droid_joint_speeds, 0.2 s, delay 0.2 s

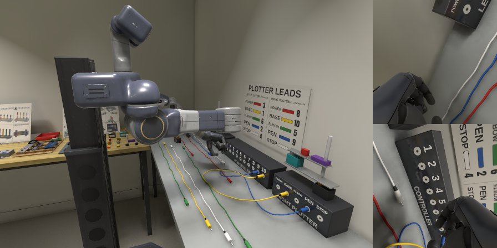R joints -14 84 -104 84 41 -109 77, 458 38 83, 17 -59 -79, 98 15 10, 10, tips 18 29 107, 17 65 108, 6 43 74, -10 40 66, -21 39 59. L joints 91 101 -116 87 67 -23 4, 456 609 93, 7 50 -86, -99 10 -2, 10, tips 17 -29 106, 17 -65 108, 6 -44 74, -10 -41 66, -22 -39 59. Torso joints 526. Base. Camera 39 -736 486, 29 92 -27, 95 -30 -1

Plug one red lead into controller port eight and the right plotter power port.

[-0.47, -0.17, 0.05, -0.81, 0.14, -0.03, -0.10, 0.90, 0.000, 0.000, 0.000, 0.000, 0.000, 0.000, 0.000, 0.000, 0.000, 0.000, 0.000, 0.000, 0.000, 0.000, 0.000, -0.16, -0.23, -0.20, -0.57, 0.29, 0.19, -0.32, 0.89, 0.000, 0.000, 0.000, 0.000, 0.000, 0.000, 0.000, 0.000, 0.000, 0.000, 0.000, 0.000, 0.000, 0.000, 0.000, -0.002, 0.000, 0.000, 0.00]
